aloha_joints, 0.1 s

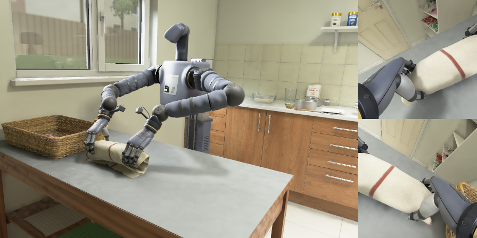R joints 70 6 -84 75 46 -60 61, 592 115 60, -9 16 -98, 95 30 -4, 78, tips 12 0 125, 20 96 124, 4 91 125, -12 88 121, -27 89 109. L joints 71 71 -92 112 45 -49 82, 533 307 61, 4 -26 -97, -95 -30 4, 60, tips 12 -9 124, 20 -86 125, 4 -82 125, -12 -78 122, -27 -80 109. Torso joints 681. Base. Camera 1057 1263 463, -61 -77 -21, -79 62 4
[1.248, 1.231, -1.611, 1.954, 0.778, -0.853, 1.429, 0.63, 0.012, -0.009, 0.124, 0.020, -0.086, 0.125, 0.004, -0.082, 0.125, -0.012, -0.078, 0.122, -0.027, -0.080, 0.109, 1.223, 0.109, -1.471, 1.309, 0.803, -1.050, 1.068, 0.81, 0.012, 0.000, 0.125, 0.020, 0.096, 0.124, 0.004, 0.091, 0.125, -0.012, 0.088, 0.121, -0.027, 0.089, 0.109, 0.681, 0.000, 0.000, 0.000]

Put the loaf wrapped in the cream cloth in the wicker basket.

[1.266, 1.235, -1.598, 1.969, 0.799, -0.872, 1.416, 0.47, 0.015, -0.014, 0.124, 0.021, -0.082, 0.125, 0.004, -0.081, 0.125, -0.013, -0.078, 0.122, -0.027, -0.080, 0.109, 1.238, 0.109, -1.459, 1.322, 0.818, -1.068, 1.063, 0.66, 0.015, 0.014, 0.126, 0.021, 0.084, 0.126, 0.005, 0.089, 0.125, -0.012, 0.087, 0.121, -0.028, 0.090, 0.109, 0.681, 0.000, 0.000, 0.000]
